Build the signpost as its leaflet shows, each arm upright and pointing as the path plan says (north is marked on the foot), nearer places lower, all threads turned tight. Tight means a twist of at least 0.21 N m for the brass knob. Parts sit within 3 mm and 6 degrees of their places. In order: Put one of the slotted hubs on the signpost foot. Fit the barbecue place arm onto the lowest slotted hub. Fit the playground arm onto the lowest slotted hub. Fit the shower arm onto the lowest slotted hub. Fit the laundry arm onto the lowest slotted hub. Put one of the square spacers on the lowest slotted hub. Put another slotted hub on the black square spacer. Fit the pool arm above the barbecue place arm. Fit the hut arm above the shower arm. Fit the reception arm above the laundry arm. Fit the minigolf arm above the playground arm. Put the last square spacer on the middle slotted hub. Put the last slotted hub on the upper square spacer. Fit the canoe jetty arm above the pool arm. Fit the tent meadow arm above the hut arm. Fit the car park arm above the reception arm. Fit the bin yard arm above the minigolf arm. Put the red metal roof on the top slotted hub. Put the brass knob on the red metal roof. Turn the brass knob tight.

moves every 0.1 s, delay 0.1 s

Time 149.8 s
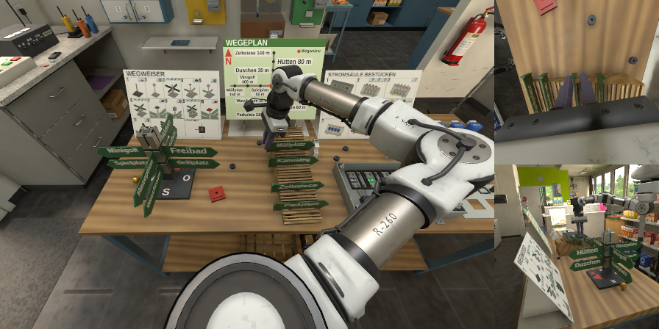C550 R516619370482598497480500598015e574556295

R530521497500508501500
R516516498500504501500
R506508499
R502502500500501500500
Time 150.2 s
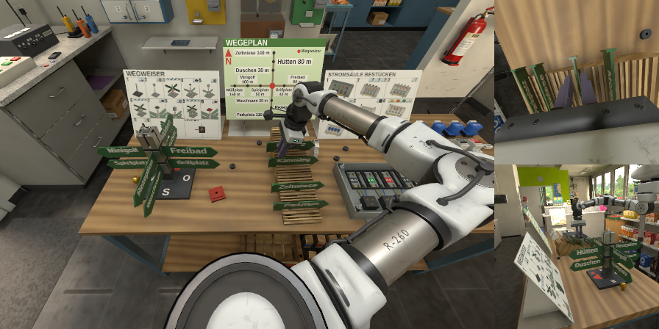C550 R529628368479598499493500600015e579560288

hold
hold
R499504500
R498509499500500501500
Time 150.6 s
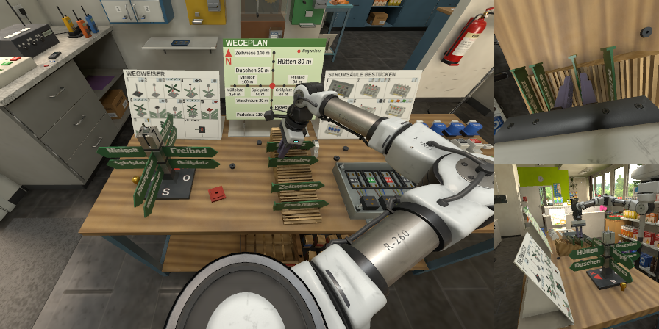C550 R530629368479598499494500600015e579561287

R498517499
R500522499499500501500
R500523500
R500521501500500500485
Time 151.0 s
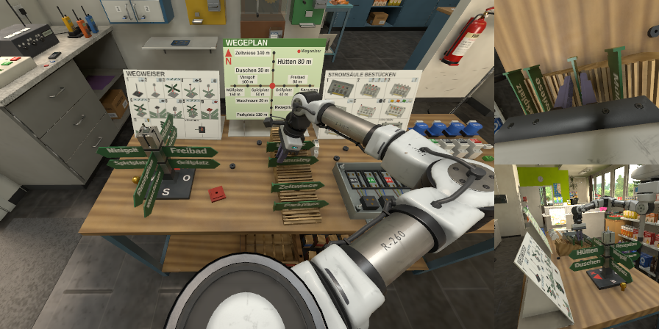C550 R529636368478598498494501600015e580564288

R500514500
R500506500
hold
hold
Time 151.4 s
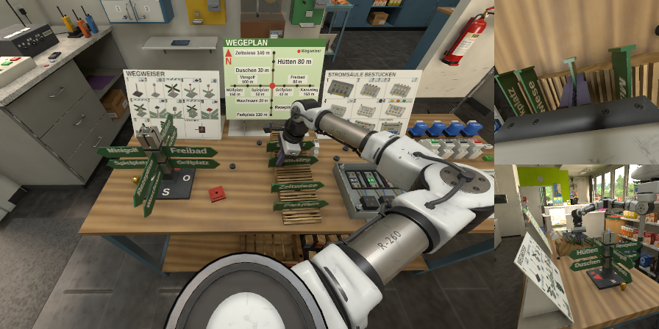C550 R529641368478598498494500600003e580567289

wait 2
R500493500
R498485500
R489472499
R477463498
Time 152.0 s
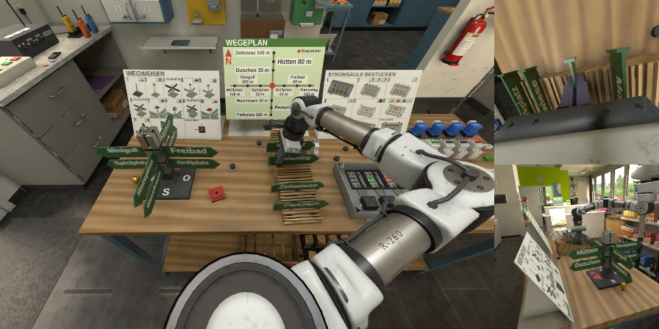C550 R529637368478598498494500600003e580566288

R463460497500500500500
R453461496
R448463497
R445465497500500500500
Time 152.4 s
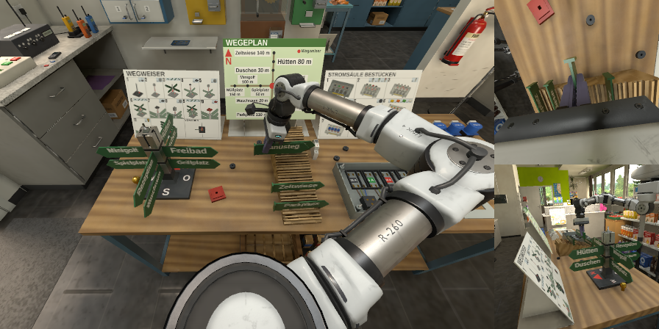C550 R513620367478598498494500600003e576557292

R443468498500499500500
R443470498501498499500
R442471499e472490528
R442472498500499499500e470495530
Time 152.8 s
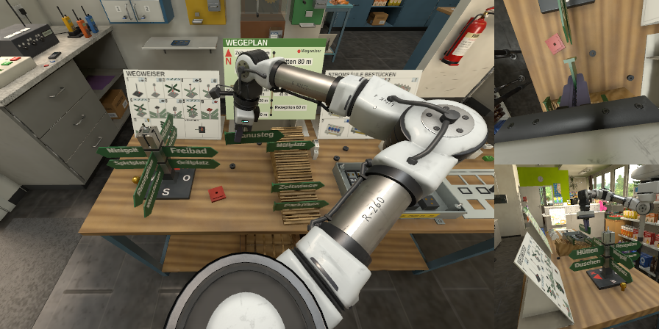C550 R489607366480598499493500600003e566548301

R441475498500500500500e466493529
R440477498500501500500e464499530
R439479497500503500500e462500529
R439483496500504501500
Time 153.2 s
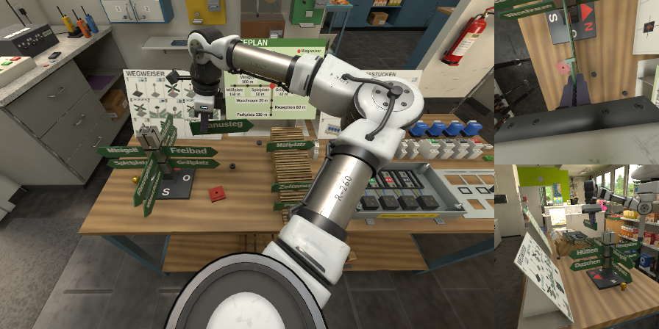C550 R465597365480598498494501600003e552546314

R442487496501504501500e459498523
R448491496501503501500e463506521
R462496498e470506516
R476500499500501500500
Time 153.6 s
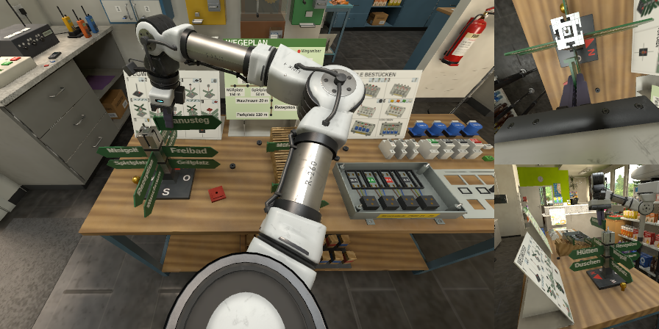C550 R444592364480598500498500600003e536547325

R490501500
R497501500
hold
hold
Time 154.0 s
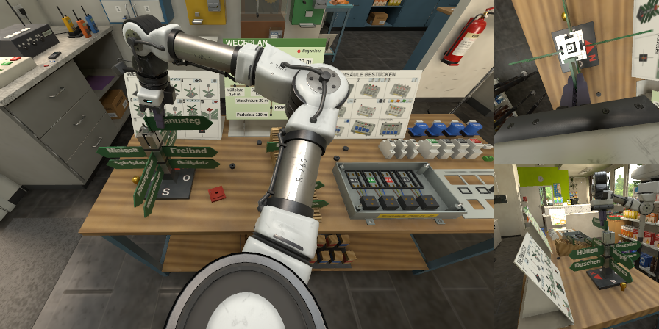C550 R438592364480598500499500600003e530547327

R501500501
hold
R501500501
R501501500
R500502500
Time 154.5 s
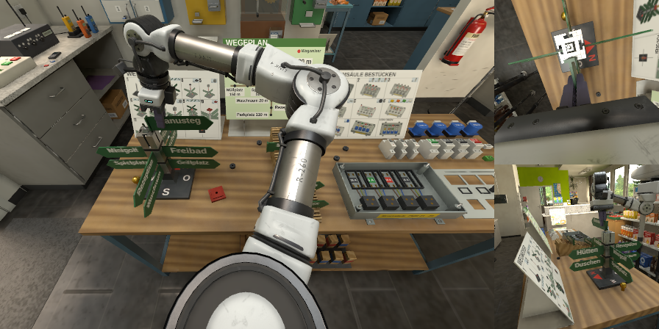C550 R438592364480598500499500600003e530547327

R500503500
R500504500
R500505500
hold
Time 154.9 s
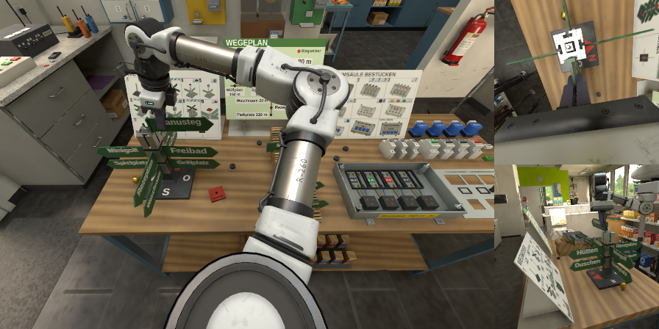C550 R438594364480598500499500600003e531548327

R500501500
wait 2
R500506500
R500513500
R500518500
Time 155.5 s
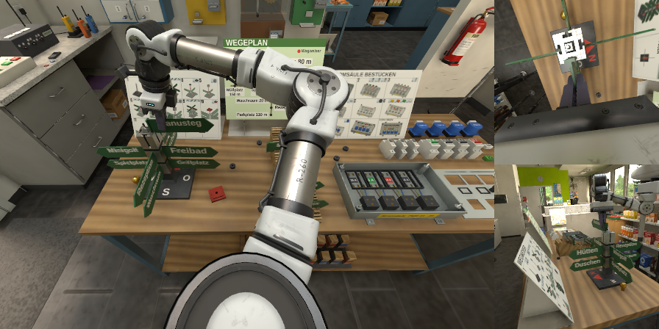C550 R438595364480598500499500600003e531548327

R500519500
R500517500
R500515500
R500511500
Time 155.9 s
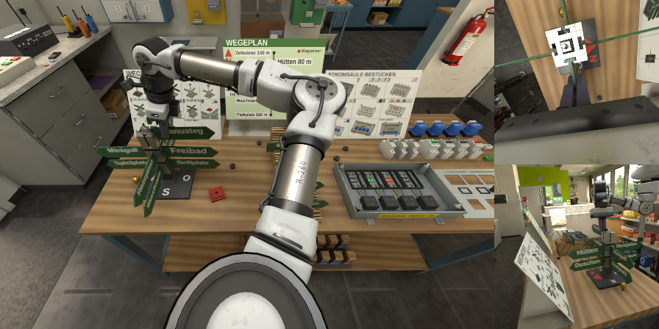C550 R438603364480598500499500600003e532552328

R500507500499501500512
hold
R500502500500500500500
hold
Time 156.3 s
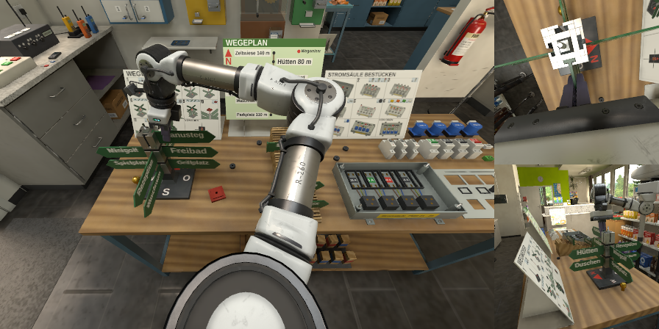C550 R438606364480598499500501600003e532553328

hold
hold
hold
hold
R502492500
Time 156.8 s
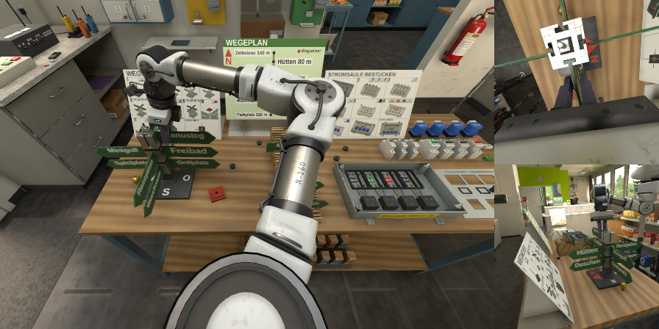C550 R438606364480598499499501600015e532553328

R504483500
R506472500
R509467499
R518475495500501500500
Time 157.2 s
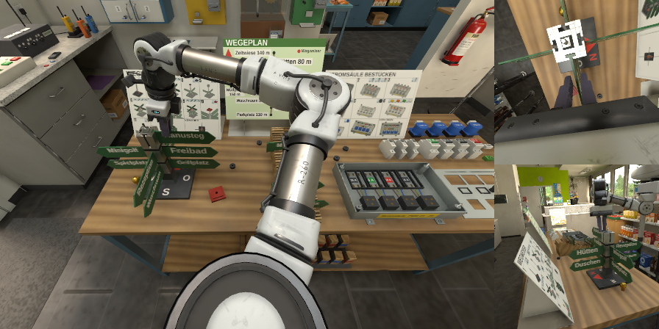C550 R439600364480598499500501600015e533551327

R530488489500502500500
R546500484500503500500
R556505481500503500500
R561510481
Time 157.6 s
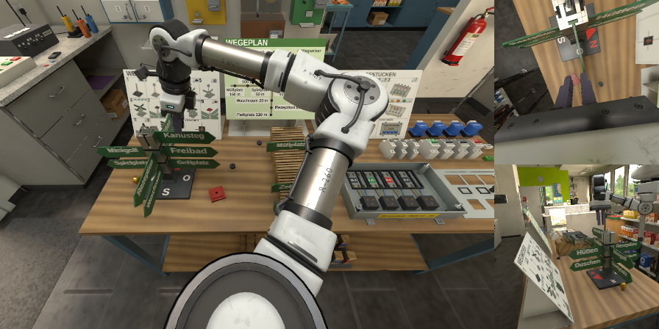C550 R451593360480598501502500600015e543548321

R562515483
R562520487499499499500
R562524490499497499500
R561527492499496499500
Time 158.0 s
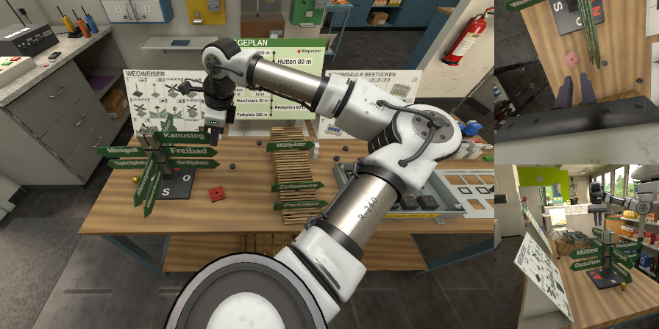C550 R480600352479598501503500600015e565553306

R560529493499496499500
R558531493500496499500
R557534492500497499500
R556536491500498500500
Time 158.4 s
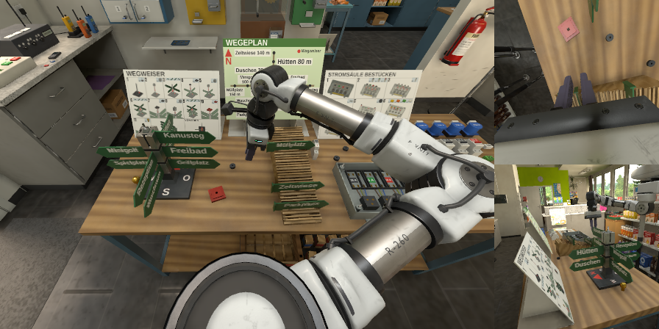C550 R504612349480598500497499600015e579563289

R553537490499498500500
R548537490
R541536491500499500500
R528529494500499500500
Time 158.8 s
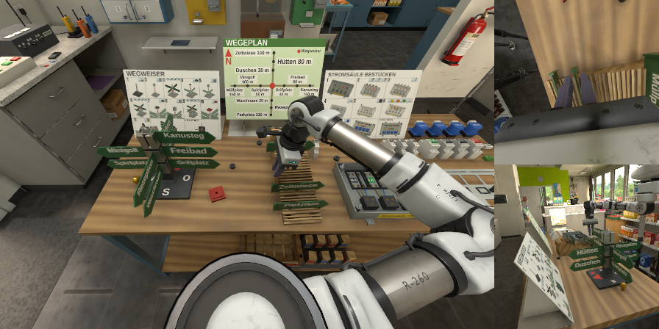C550 R523626346479598499495500600015e587573273

R515519497
R505509499
hold
R500500500
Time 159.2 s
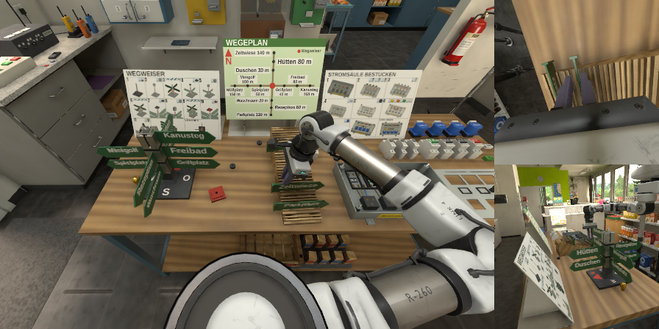C550 R531634344479598499494500600015e588578267

hold
R500501501
R499504501500500501500
R499508501
R500516500500500501500
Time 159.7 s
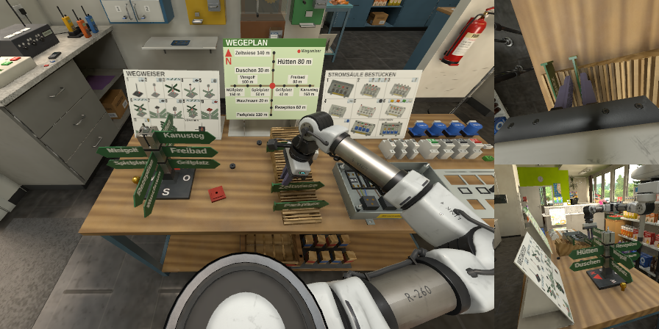C550 R530636344478598499494500600015e588579267

R500523500
R500525500
R500521500500500500485
R500513500
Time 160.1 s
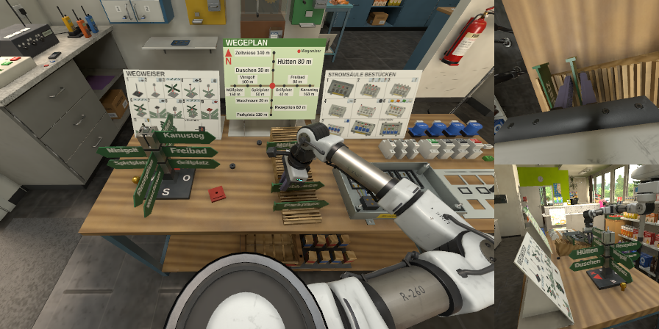C550 R530645344478597499494500600015e588583267

R500506500
hold
hold
hold
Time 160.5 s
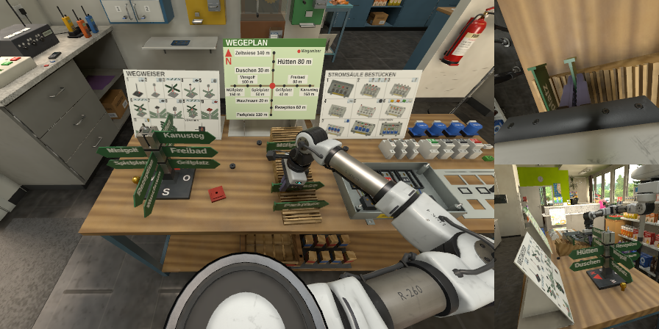C550 R530647344478597499494500600003e588585267

hold
R500493500
R498484501500499500500
R491470503500496500500
R482459506500492500500
R473453510500487499500
